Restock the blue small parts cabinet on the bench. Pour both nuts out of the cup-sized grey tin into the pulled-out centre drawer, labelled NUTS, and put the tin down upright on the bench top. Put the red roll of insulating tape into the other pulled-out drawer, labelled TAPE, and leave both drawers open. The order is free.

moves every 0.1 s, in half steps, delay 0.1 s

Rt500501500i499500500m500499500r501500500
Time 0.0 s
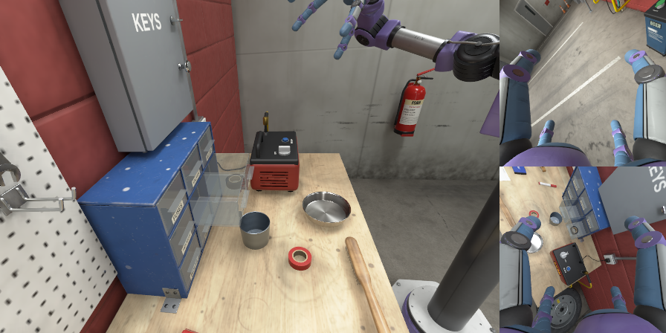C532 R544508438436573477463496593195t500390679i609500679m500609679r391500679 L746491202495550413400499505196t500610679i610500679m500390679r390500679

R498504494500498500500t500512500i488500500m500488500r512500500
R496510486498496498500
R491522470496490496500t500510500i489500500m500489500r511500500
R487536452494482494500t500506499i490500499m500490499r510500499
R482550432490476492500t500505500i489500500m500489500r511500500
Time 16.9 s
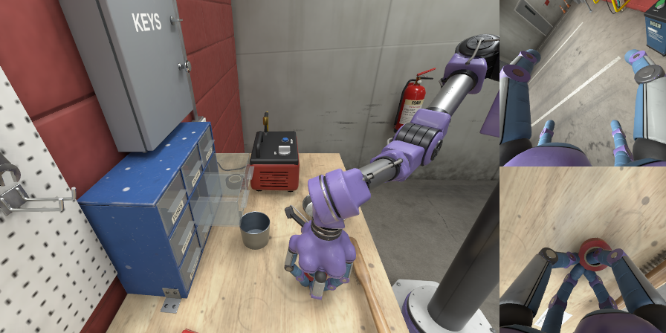C532 R528638337494600501597506477016t500481677i520501677m497517676r492500671 L746491202495550413400499505196t500610679i610500679m500390679r390500679

R500496500i485496492m508491496
R500490500
R498478500496500504500
R498470500492500506500
R500466502488498508500m508492495
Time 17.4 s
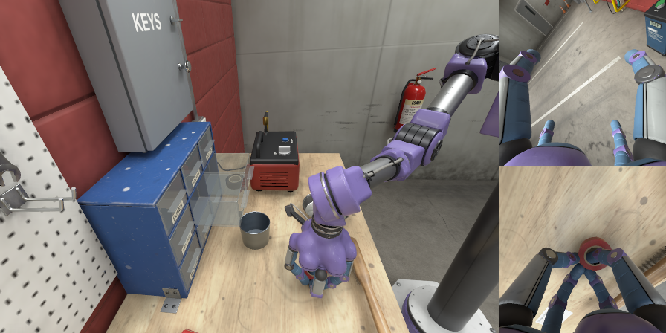C532 R528636337493600500597507477016t500481677i521500678m498517676r492500671 L745491202495550413400499505196t500610679i610500679m500390679r390500679

R502464502486498510500
R502472502490500508500
R502484502494500506500i484496491m509492496
R500494500
hold
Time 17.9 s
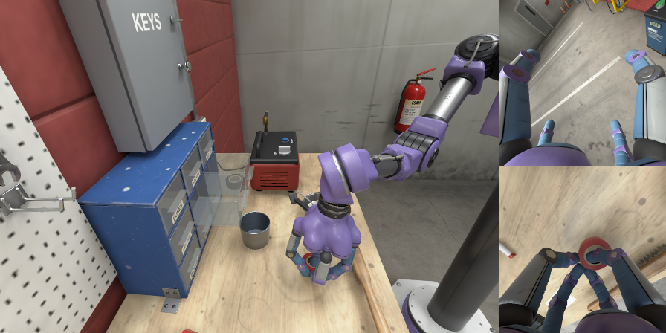C532 R528628337486599491597512477016t500481677i521500678m499517676r492500671 L746491202495550413400499505196t500610679i610500679m500390679r390500679

hold
hold
R494492508500506500500
R488482518500512502500
R475466535500524506500
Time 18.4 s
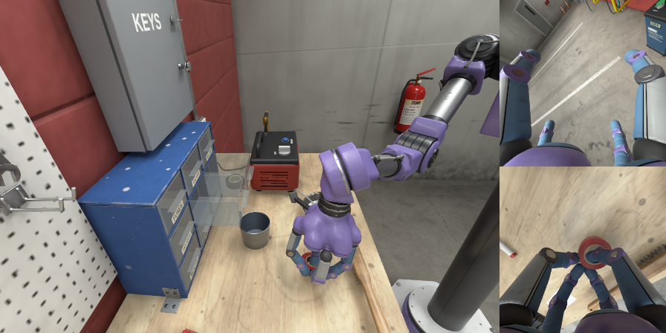C532 R527628337485599491596512476016t500481677i522499678m500517676r492500671 L746491202495550413400499505196t500610679i610500679m500390679r390500679

R463452549502534510500
R453436565500546512500
R448428575498554514500
R446422581496558516500
R446422583496558518500i482496490m508493496
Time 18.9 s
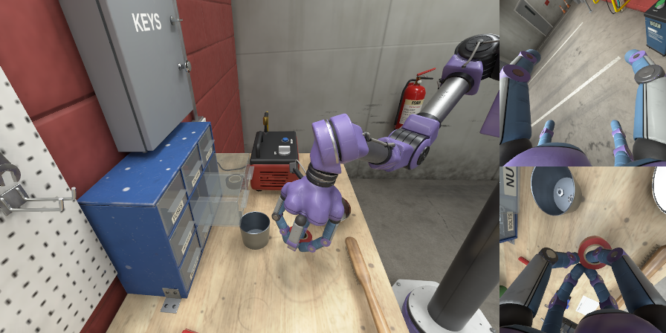C532 R517614352474597497581520445016t500481677i522499678m500517676r492500671 L745491202495550413400499506196t500610679i610500679m500390679r390500679

R446422585494560518500
R446426587490564518500
R446430587486566518500
R448432589484566518500
R446438591480566518500
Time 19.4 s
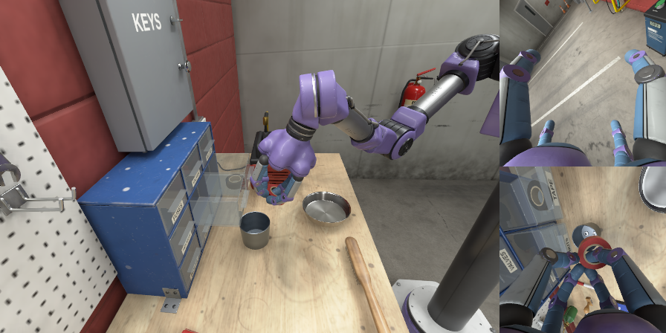C532 R502594374461592508535523409016t500481677i522499678m500517676r492500671 L745490202495550413400499506196t500610679i610500679m500390679r390500679

R446444591478566520500
R446452589476564519500
R446460585474564519500
R448470579474564519500
R452484569472562517500
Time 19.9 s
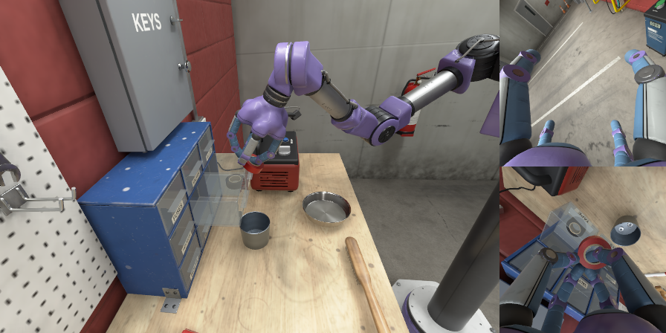C532 R487580398453587516475504403016t500481677i522499678m500517676r492500671 L745490202495550413400499506196t500610679i610500679m500390679r390500679

R457502555472558515500
R461518543472552513500
R469536527478540506500
R474546517484528500500
R484550508490516496500i481496489m507494496
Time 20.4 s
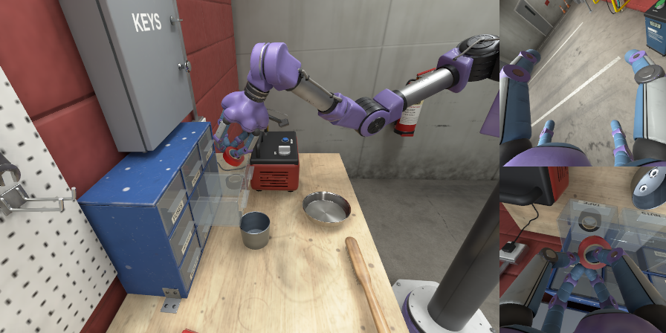C532 R476582411453586518433478429016t500481677i522499678m500517676r492500671 L745490202495550413400499506196t500610679i610500679m500390679r390500679

R490550504494506494500
R496546500496500494500
R498540500498500496500
R500532500498500496500
R500524500
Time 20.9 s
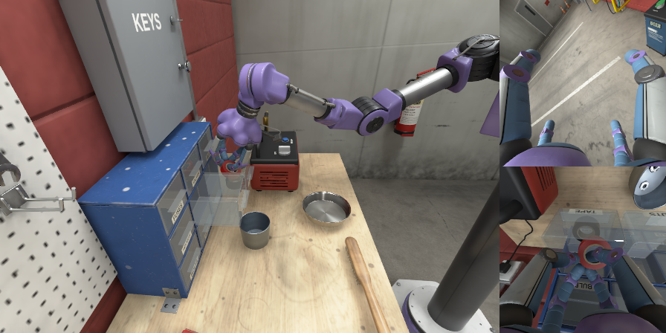C532 R474594412458589517427478436017t500481677i522499678m500517676r492500671 L745491202495550413400499505196t500610679i610500679m500390679r390500679

R500514500
Rt500506497i485497492m504496498
R500506500t500502499i495499498m502498500
Rt500499500i501500500m500501500r499500500
Rt500497500i503500500m501503500r496500500
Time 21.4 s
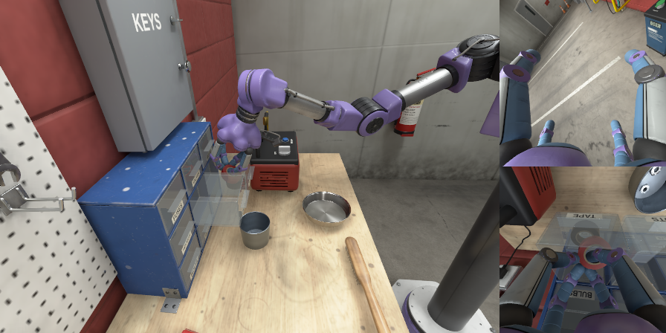C532 R474597412460590516426478436017t500480677i522500678m499518676r492500671 L746491202495550413400499505196t500610679i610500679m500390679r390500679

Rt500495500i505499500m501505500r494500501
Rt500492500i506500499m501509501r487500504
Rt500493501i506500500m500509502r486500506
Ri507500501r487500506
Ri508499501r491500504
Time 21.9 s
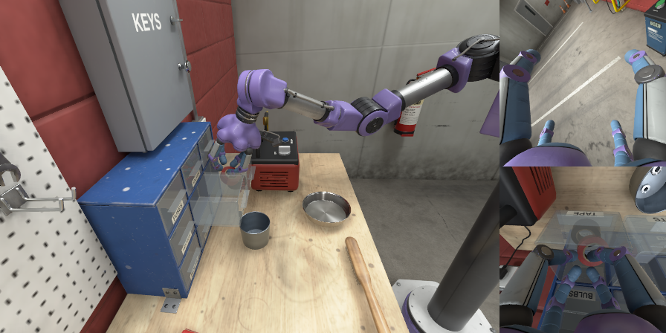C532 R473598413460590516426478436033t500472677i525501677m500525677r481500674 L745490203495550413400499505196t500610679i610500679m500390679r390500679

R502502496t500500501i509499502m500502501r494500503
Rt500500501i509499502
Ri509499503
hold
Ri508498502
hold
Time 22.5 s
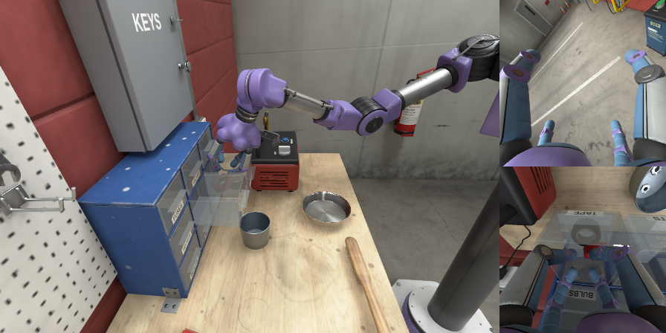C532 R473597413460590515426478436038t500471679i530500679m500529679r471500679 L746490203495550413400499505196t500610679i610500679m500390679r390500679

hold
R502500496i507498502
R504494496
R504482496504500504500
R504468496504500506500i504500501
R506454494504500510500i500501500
R512442492504500512500t500494500i501502499m500506500r493500500
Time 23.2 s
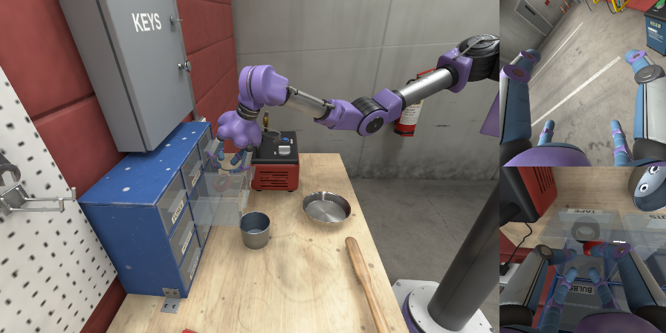C532 R474594412458589516427478436038t500471679i536498680m500529679r471500679 L746491202495550413400499505196t500610679i610500679m500390679r390500679

R524442481504500514500t500482499i511502498m500518500r481500500
R535446467504498516500t500475500i523501499m500529500r470500500
R547464453504498512500t500472500i528500499m500532500r468500500
R553482441502498506500t500479500i521500500r478500500
R556502431500496500500m500512500
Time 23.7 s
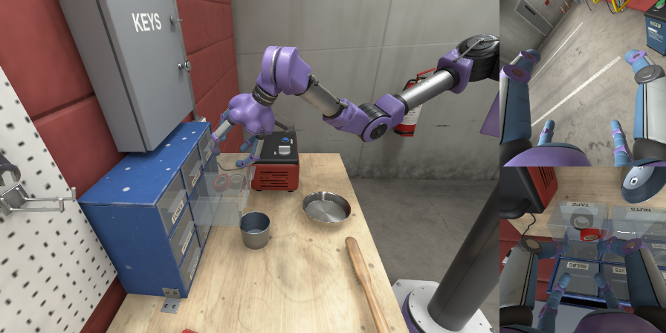C532 R481580406447583519431471434088t500446679i555500679m500554679r445500679 L746491202495550413400499505196t500610679i610500679m500390679r390500679

R558516427500494496500
R558528427500496494500
R556538427498498492500
R552546427496500492500
R550550429496502490500
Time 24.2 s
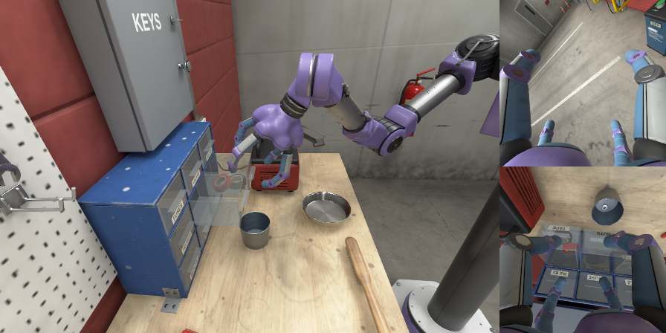C532 R496584387448584516432472432112t500434679i566500679m500566679r434500679 L746491202495550413400499505196t500610679i610500679m500390679r390500679

R548556433494502490500
R545558435492504490500
R543564437492506488500
R539566439492508486500
R533568447490512488500
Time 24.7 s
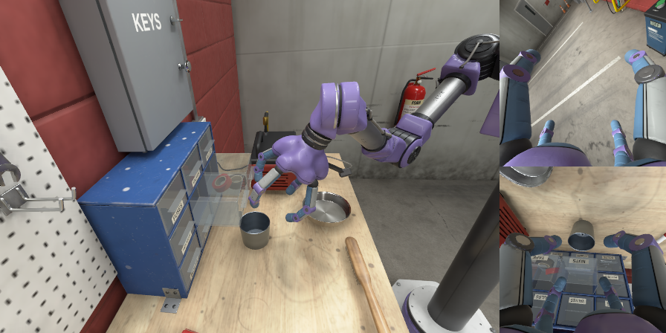C532 R509599370456589513428474436112t500434679i566500679m500566679r434500679 L746491203495550413400499505196t500610679i610500679m500390679r390500679

R527564455488516488500
R517556468490516490500
R509544478492516492500
R504528490494512496500
R500514496496506498500
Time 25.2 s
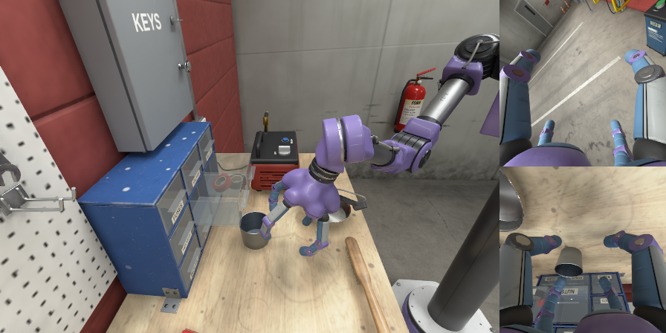C532 R516615359466594511418476448112t500434679i566500679m500566679r434500679 L746491202495550413400499505196t500610679i610500679m500390679r390500679

R500506498
hold
R500500500
hold
hold
R492506502
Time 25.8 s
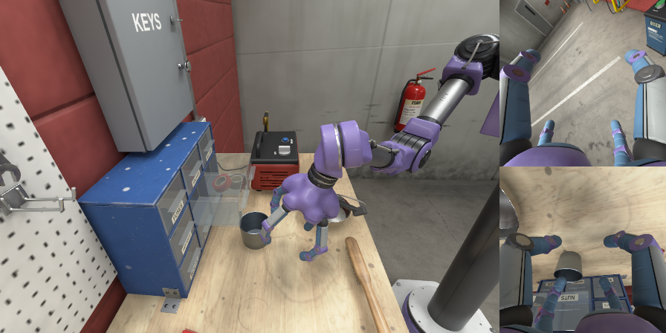C532 R516617358467594510416476451112t500434679i566500679m500566679r434500679 L745491202495550413400499505196t500610679i610500679m500390679r390500679

R484514506500502500500
R472526511
R464534513
R466542513
R472544511
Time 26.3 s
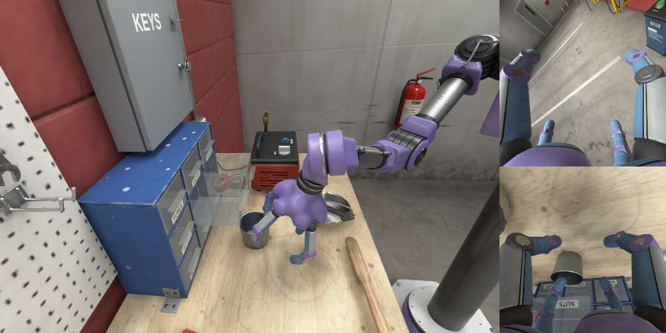C532 R510623361468594510416476452112t500434679i566500679m500566679r434500679 L745491202495550413400499505196t500610679i610500679m500390679r390500679

R484542506
R492536502
R502528500
R508518500
R520508496
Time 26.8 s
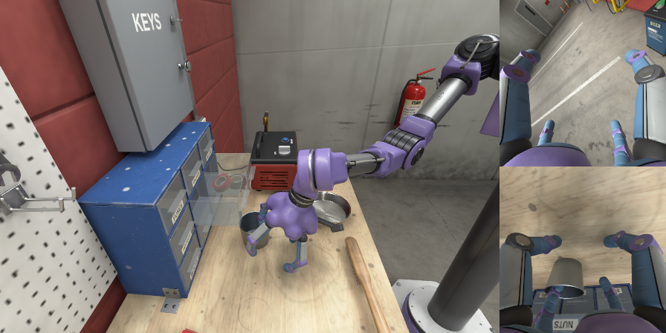C532 R507632362468594510416476452112t500434679i566500679m500566679r434500679 L745491202495550413400499505196t500610679i610500679m500390679r390500679

R530502495
R536500493
R540500495
R542500493
R542500493
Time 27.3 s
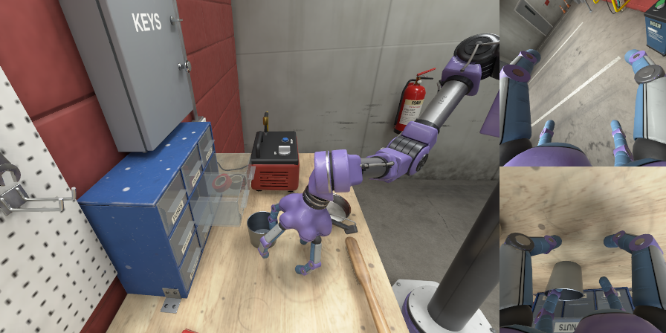C532 R515633361467594510416476452112t500434679i566500679m500566679r434500679 L745491202495550413400499505196t500610679i610500679m500390679r390500679

R540500493
R540502495
R532498495
R522494498
R510480500
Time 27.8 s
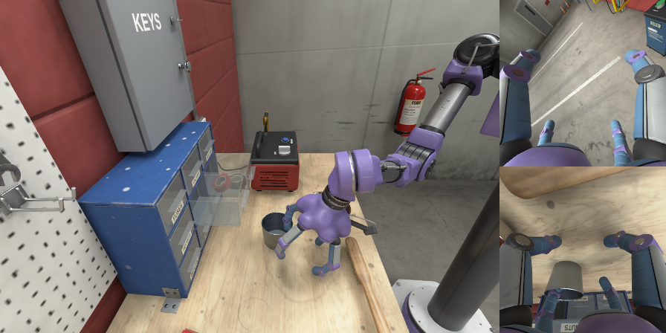C532 R525632359467594510416476452112t500434679i566500679m500566679r434500679 L746491202495550413400499505196t500610679i610500679m500390679r390500679

R502470500498502500500
R496454502494504502500
R494448506490510504500
R490446516478520510500
R489452528466532515500
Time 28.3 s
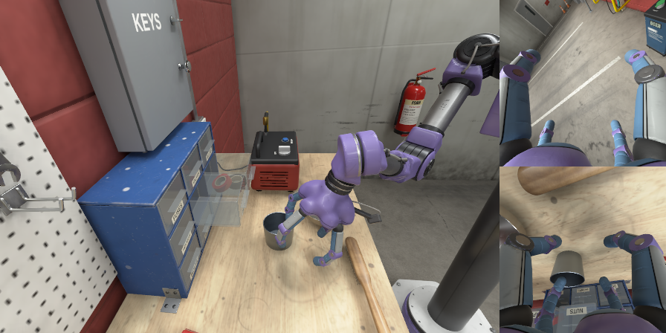C532 R525622360465593506414471458112t500434679i566500679m500566679r434500679 L746491202495550413400499505196t500610679i610500679m500390679r390500679

R487464540456540515500
R485474550450544515500
R485478556448546513500
R487478558448546509500
R491478552452538505500
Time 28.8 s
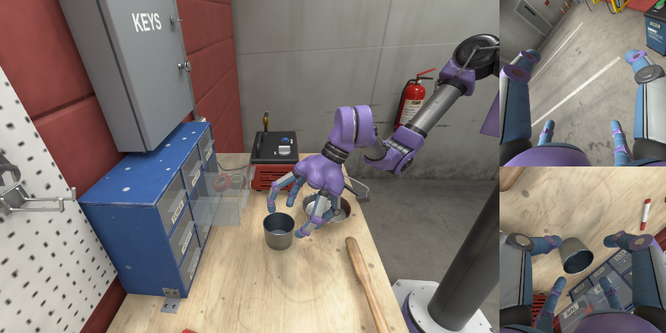C532 R521613371451586484413452509112t500434679i566500679m500566679r434500679 L745490202495550413400499506196t500610679i610500679m500390679r390500679

R495480544460530505500
R499486530472520503500
R500492516484510500500
R500496506494504500500
hold
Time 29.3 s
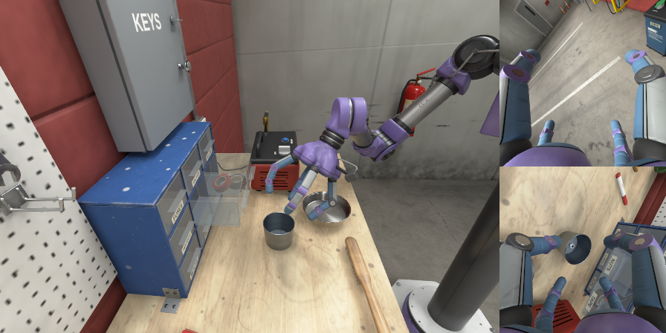C532 R520609379445579473419457539112t500434679i566500679m500566679r434500679 L745490202495550413400499506196t500610679i610500679m500390679r390500679

hold
R494512498502500498500
R488524496504500494500
R480546492506500490500
R474562489506500486500
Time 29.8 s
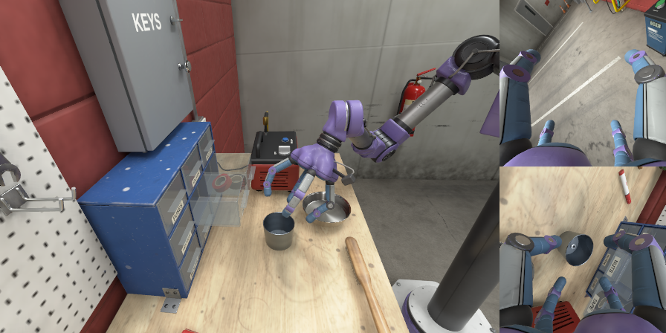C532 R518613379447581474418458539112t500434679i566500679m500566679r434500679 L745491202495550413400499505196t500610679i610500679m500390679r390500679

R472570489506500486500
R474568489506500488500
R480554490
R486540492502500498500
R492524496
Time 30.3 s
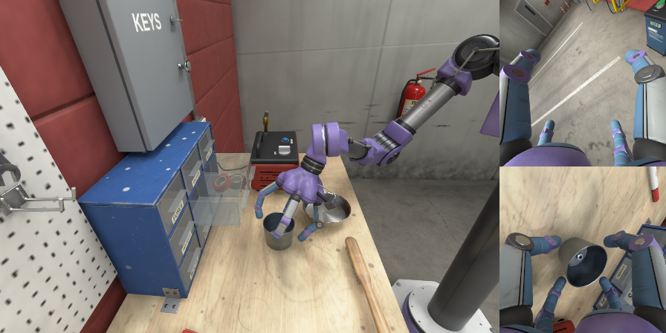C532 R512629376455587478414465537112t500434679i566500679m500566679r434500679 L745491202495550413400499505196t500610679i610500679m500390679r390500679

R496514498
R498506500
hold
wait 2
Rt500512500i488500500m500488500r512500500
hold
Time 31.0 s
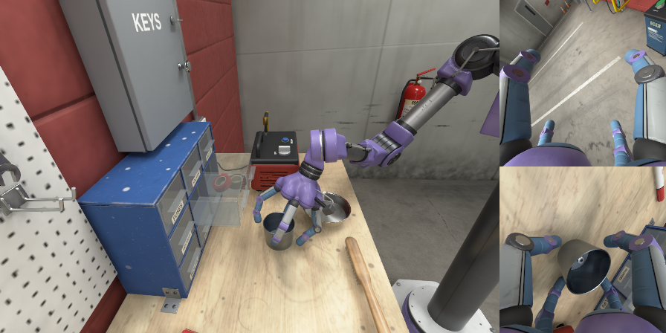C532 R511632375455587478414465537112t500434679i566500679m500566679r434500679 L746491202495550413400499505196t500610679i610500679m500390679r390500679

Rt500512500i488500500m500488500r512500500
Rt500512500i488500500m500488500r512500500
Rt500512500i497500500m500488500r512500500
Rt500501499i497500499m500497499r502500499
Rt500504497i491500497m500491496r506500497
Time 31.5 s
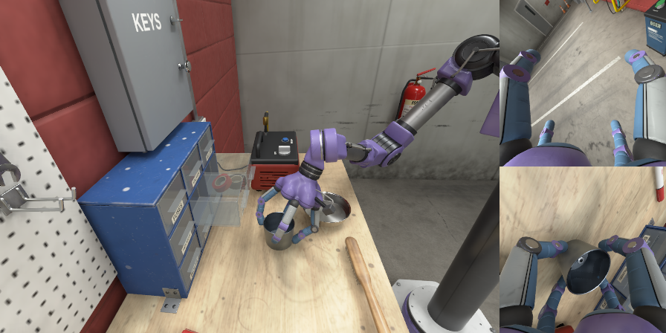C532 R511632375455587478414465537086t500448680i554500680m500554680r448500680 L746491202495550413400499505196t500610679i610500679m500390679r390500679

Rt500508497i485500496m500486495r511499496
Rt500510497i485500496m501485496r513499496
Rm501487497
hold
Ri487501497
hold
R500498500
R502492502
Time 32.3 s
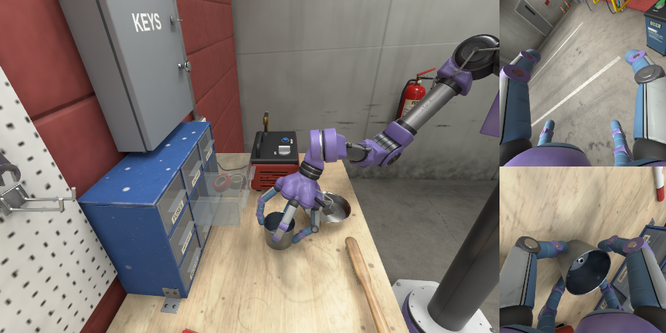C532 R511632375455587478414465537084t500448679i552500679m499553679r448500678 L745491202495550413400499505196t500610679i610500679m500390679r390500679

R506482504
R514462506
R520446508
R516452508
R510468506
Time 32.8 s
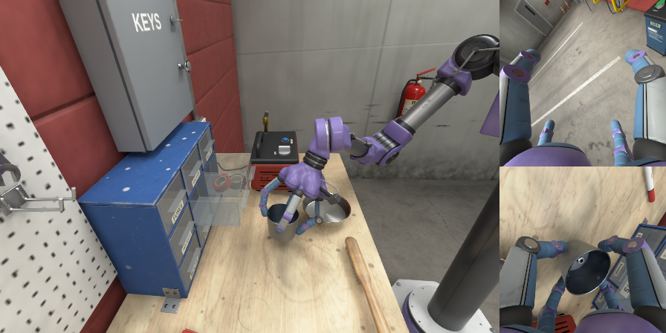C532 R514623377455586478414464537084t500448679i552500679m499553679r448500678 L746491202495550413400499505196t500610679i610500679m500390679r390500679

R504484504
R502494502
hold
hold
R500494498504496502500
R500484498508490506500m502487497
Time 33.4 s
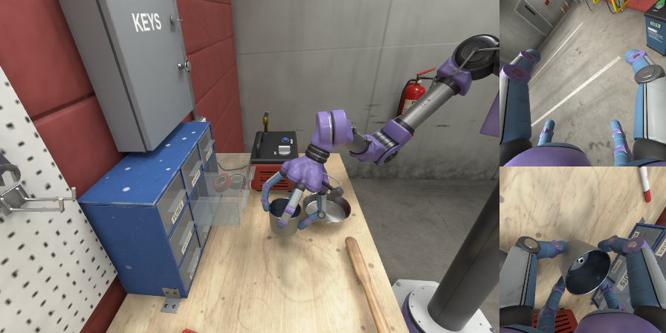C532 R515620378455587479414464537084t500448679i552500679m499553679r448500678 L745491202495550413400499505196t500610679i610500679m500390679r390500679

R500470498518482510500
R500456500526476513500
R498438500536468519500
R492422504544462521500
R486412504550462519500
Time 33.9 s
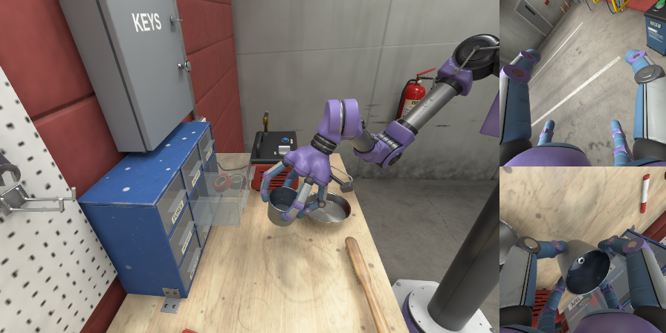C532 R515609378448584487415449508084t500448679i552500679m499553679r448500678 L746491203495550413400499505196t500610679i610500679m500390679r390500679

R476406507554462519500
R466406509558464515500
R456406511558464511500
R444406511560466505500
R434410515562468501500
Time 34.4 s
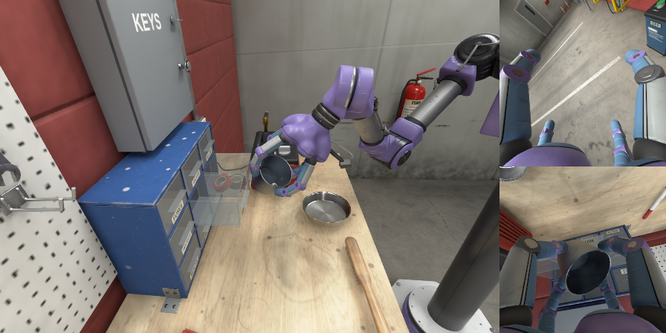C532 R506585381438578508429449452084t500448679i552500679m500553679r448500678 L746491202495550413400499505196t500610679i610500679m500390679r390500679

R428412518562468497500
R425416524562468493500
R423420526562470491500
R421428524560470489500
R424438522558468485500
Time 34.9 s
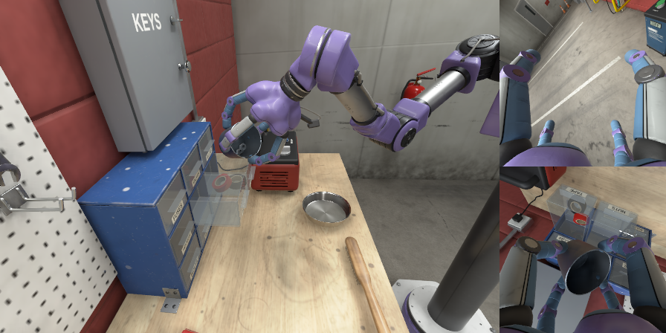C532 R486563387437571532446491416084t500448679i552500679m500553679r448500678 L745491203495550413400499505196t500610679i610500679m500390679r390500679

R428452520558464481500
R434470511556464481500m502487497r512498497
R440486505552464483500
R448498501548468489500
R454508499546476499500
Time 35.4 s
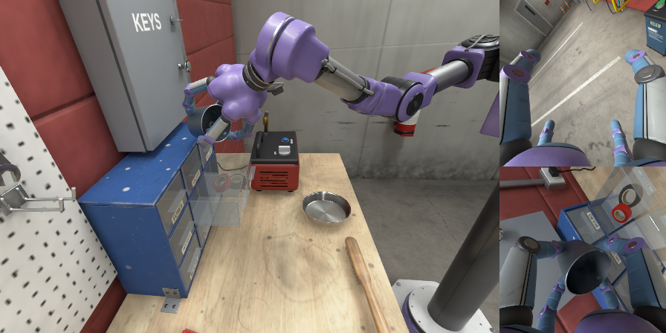C532 R469553391437562546477542412084t500448679i552500679m500553679r448500678 L746491202495550413400499505196t500610679i610500679m500390679r390500679

R462512495544484515500
R470508493543490529500
R480504490539496539500
R488498490537498547500
R500496486537500551500
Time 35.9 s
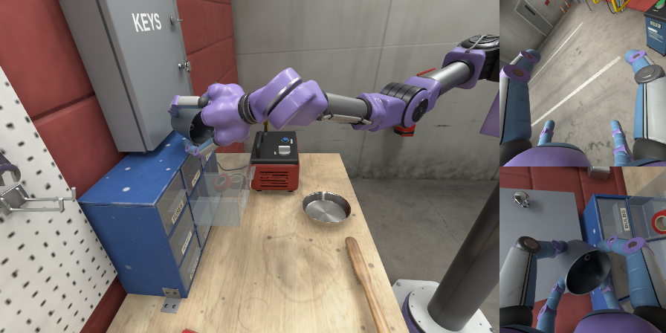C532 R461552390422523559470569434084t500448679i552500679m500553679r448500678 L746491202495550413400499505196t500610679i610500679m500390679r390500679

R508498486537500549500
R512500482533498543500
R512504482529496537500
R508504486521496528500
R506504492512498518500
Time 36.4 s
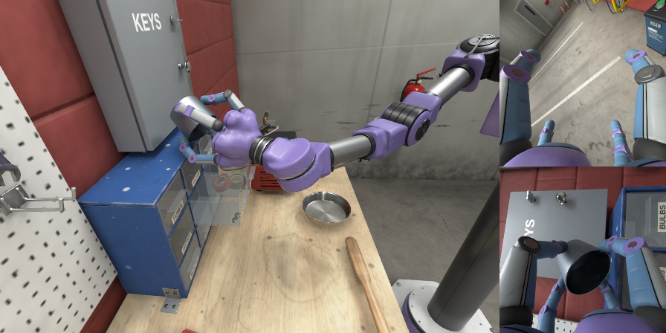C532 R463550386421481559447570452084t500448679i552500679m500553679r448500678 L746491202495550413400499505196t500610679i610500679m500390679r390500679

R504502496506498510500
hold
hold
hold
hold
R498500504498500496500
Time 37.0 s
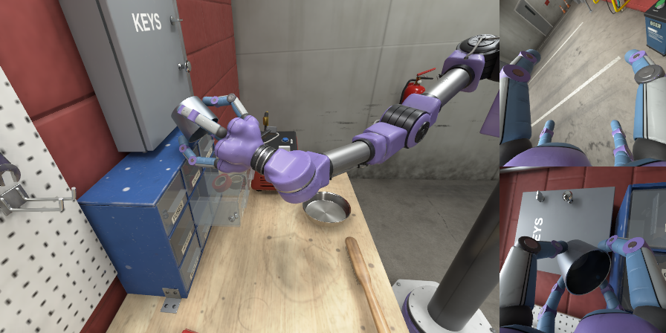C532 R464550385422474557444568454084t500448679i552500679m500553679r448500678 L746491202495550413400499505196t500610679i610500679m500390679r390500679

R496498506492502490500
R492496512484502482500
R492496514477502477500
R496498512467502473500
R506500506457500475500
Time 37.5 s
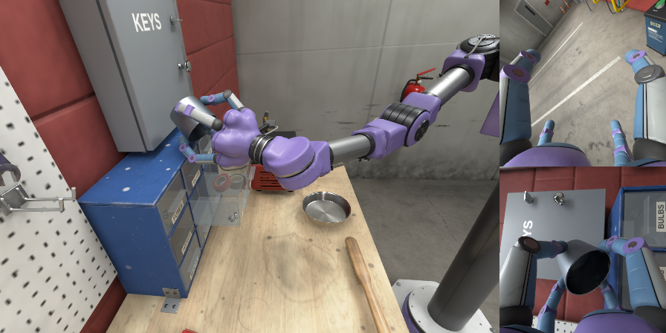C532 R462550388420493560453569446084t500448679i552500679m500553679r448500678 L745490203495550413400499505196t500610679i610500679m500390679r390500679

R522502498448500485500
R536506493440504497500
R550514489436508507500i487502497m503487497r512497497
R560522485434512511500
R568534484430514512500
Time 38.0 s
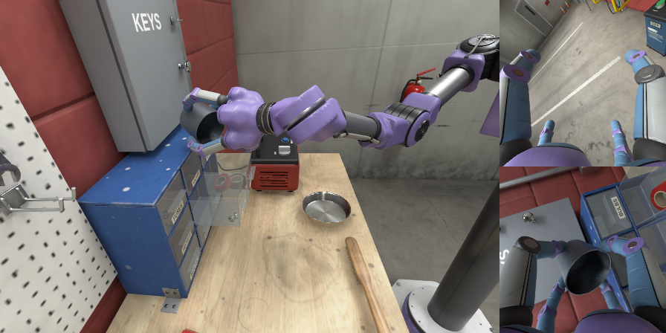C532 R469553387421525557456541420084t500448679i552500679m500553679r448500678 L745491202495550413400499505196t500610679i610500679m500390679r390500679

R572544482430514510500
R578558480430514506500
R582568478430514502500
R584576478430514498500
R584584478432514494500
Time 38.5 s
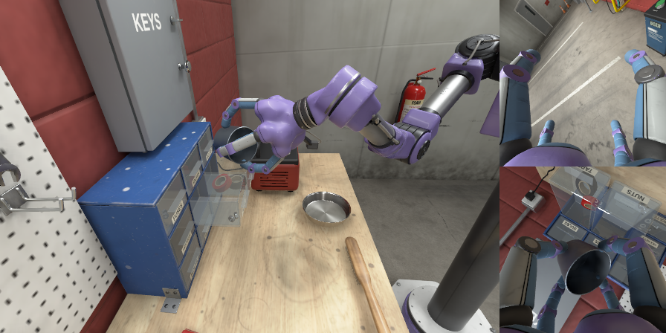C532 R489566381424551540446485417084t500448679i552500679m500552679r448500678 L745491202495550413400499505196t500610679i610500679m500390679r390500679

R578592480434514487500
R570600482436516483500
R560606487438518481500
R552610491437520477500
R542608491439524473500
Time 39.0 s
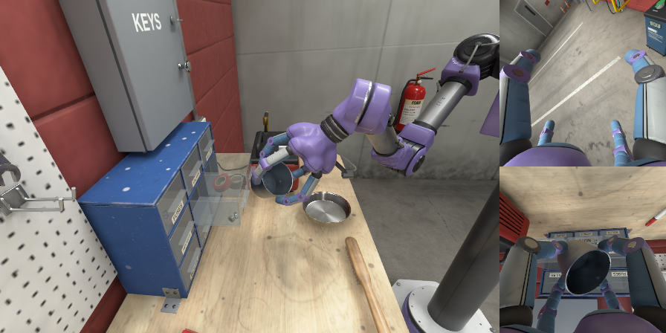C532 R508591375434574511433448446084t500448679i552500679m500552679r448500678 L745491202495550413400499506196t500610679i610500679m500390679r390500679

R530606493441526471500
R520598492443530469500
R510588494447534467500
R500574494455532469500
R494566494463528473500
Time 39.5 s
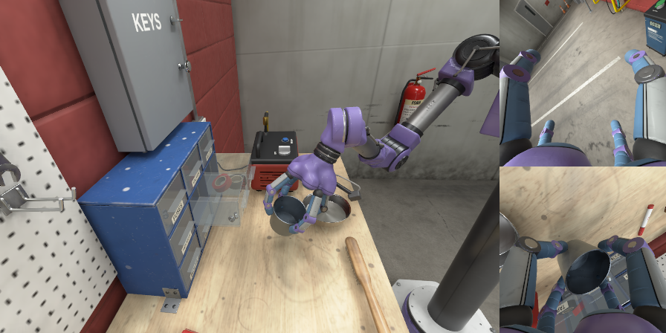C532 R517617372453587483413451493084t500448679i552500679m500552679r448500678 L745490203495550413400499506196t500610679i610500679m500390679r390500679

R492556496474522481500
R490548496484514488500
R492534496492508494500
R494524498
R496514500
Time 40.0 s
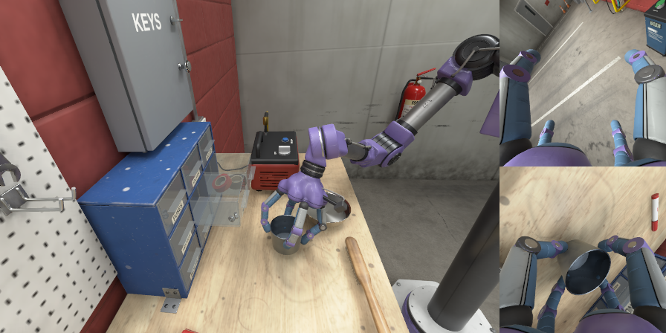C532 R515631370463589472407467517084t500448679i552500679m500552679r448500678 L745491202495550413400499505196t500610679i610500679m500390679r390500679

R498508500t500507498i490501498m502490498r509498498
Rt500502499i497500499m501497499r503499499
Rt500499500i501500500m500501500r499500500
Rt500497500i504500500m500503500r497500500
Rt500495500i505500500m500505500r495500500
Rt500487500i512500500m500512500r487500500
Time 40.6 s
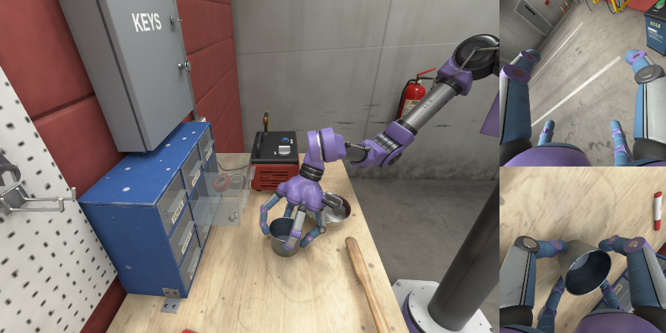C532 R515632369463588472407467517089t500446679i555500679m500555679r446500679 L746491202495550413400499505196t500610679i610500679m500390679r390500679

Rt500490500i510500500m500510500r490500500
Ri507500500
Ri502500500m500502500
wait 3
R502494502
R506486504
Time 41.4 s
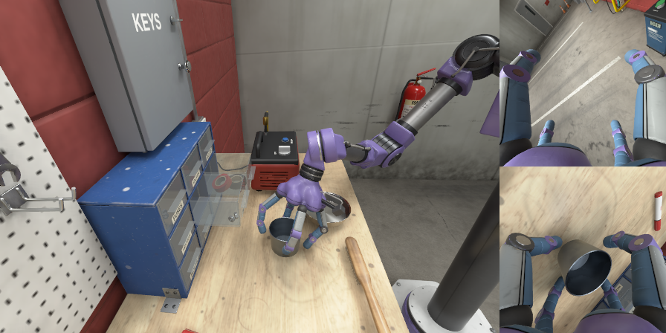C532 R515632369463588472407467517110t500435679i565500679m500565679r436500679 L746491202495550413400499505196t500610679i610500679m500390679r390500679

R512472510
R518458516
R530444521498500500500
R543436527
R559432529500500502500
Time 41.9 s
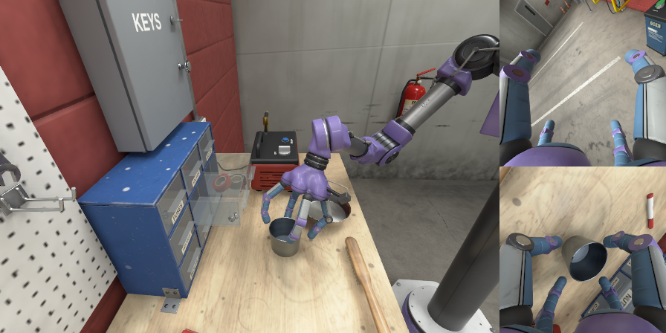C532 R519624373462588471408466517110t500435679i565500679m500565679r436500679 L745491202495550413400499505196t500610679i610500679m500390679r390500679

R573436526500500502500
R585442522500500504500
R592446520500498506500
R596448518500498506500
R598450516500500506500
